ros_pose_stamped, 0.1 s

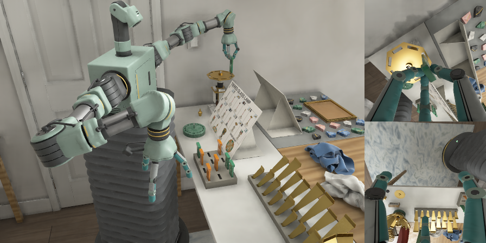R 336 -450 373, 0 0 -100, 0 100 0, 142, tips 0 -82 147, 71 41 147, -71 41 147. L 351 752 368, 10 5 -99, 87 48 11, 9, tips 0 20 147, 6 -6 144, -8 -6 144. Base. Camera 612 -1128 969, -26 83 -49, 96 28 -3
right_pose: {position: {x: 0.3357, y: -0.4504, z: 0.3726}, orientation: {x: 0.001, y: 1.000, z: 0.000, w: 0.001}}
right_gripper: {position: 0.1421}
right_thumb: {thumb_x: 0.0000, thumb_y: -0.0818, thumb_z: 0.1467}
right_index: {index_x: 0.0708, index_y: 0.0408, index_z: 0.1467}
right_middle: {middle_x: -0.0707, middle_y: 0.0408, middle_z: 0.1467}
left_pose: {position: {x: 0.3510, y: 0.7521, z: 0.3680}, orientation: {x: 0.507, y: 0.860, z: 0.047, w: 0.033}}
left_gripper: {position: 0.0092}
left_thumb: {thumb_x: 0.0000, thumb_y: 0.0198, thumb_z: 0.1473}
left_index: {index_x: 0.0062, index_y: -0.0059, index_z: 0.1439}
left_middle: {middle_x: -0.0076, middle_y: -0.0058, middle_z: 0.1435}
base: {forward: 0.0000, left: 0.0000, turn_left: 0.000}

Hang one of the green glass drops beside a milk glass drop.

right_pose: {position: {x: 0.3357, y: -0.4505, z: 0.3725}, orientation: {x: 0.001, y: 1.000, z: 0.001, w: 0.001}}
right_index: {index_x: 0.0707, index_y: 0.0408, index_z: 0.1468}
left_pose: {position: {x: 0.3520, y: 0.7523, z: 0.3635}, orientation: {x: 0.514, y: 0.856, z: 0.039, w: 0.035}}
left_gripper: {position: 0.0000}
left_thumb: {thumb_x: 0.0000, thumb_y: 0.0065, thumb_z: 0.1414}
left_index: {index_x: 0.0012, index_y: 0.0029, index_z: 0.1397}
left_middle: {middle_x: -0.0024, middle_y: 0.0020, middle_z: 0.1395}
base: {forward: 0.0000, left: 0.0001, turn_left: 0.000}
